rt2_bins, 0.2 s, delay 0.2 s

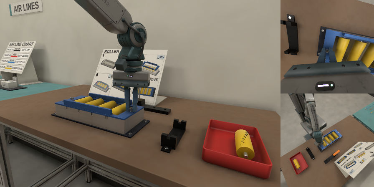R 455 -128 68, -1 0 -100, -21 98 0, 12. Base. Camera -3 -352 239, 90 38 -24, 39 -92 2

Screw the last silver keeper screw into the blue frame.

0 128 128 128 128 128 218 203 128 128 128
